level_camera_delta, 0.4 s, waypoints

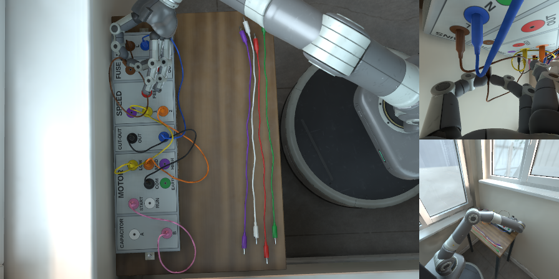R -218 1258 338, -58 44 -69, 75 -6 -66, 4, tips 0 -16 159, 30 93 177, 0 12 161, -30 94 177. Base. Camera 1373, -1 99 12, 100 1 0

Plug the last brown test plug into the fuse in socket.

R500528500499500500496t500510494i500500500m500486492r500500500 B500500500
